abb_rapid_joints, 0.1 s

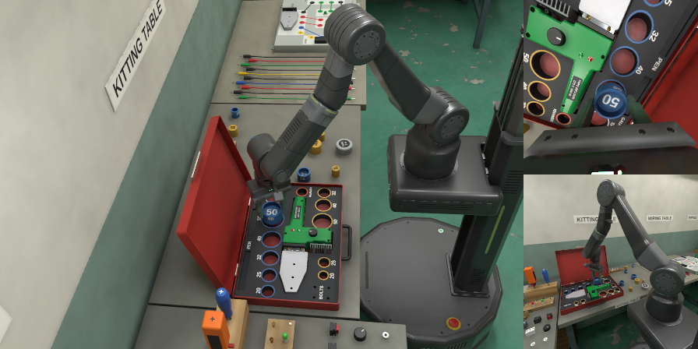R joints -31 46 92 0 42 91, 504 196 67, 0 0 -100, 87 50 0, 58. Torso joints 435. Base. Camera 313 1118 1191, 15 -68 -72, -99 -12 -9
MoveAbsJ [-31.5,45.8,91.8,0.1,42.2,91.5], vmax, fine, tool0;
g_MoveTo 58.3;
Set_torso [435.2];
Set_base [0.0,0.0,0.0];

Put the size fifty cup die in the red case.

MoveAbsJ [-31.6,47.3,91.9,0.1,40.5,91.6], vmax, fine, tool0;
g_MoveTo 48.4;
Set_base [-0.1,0.1,0.0];
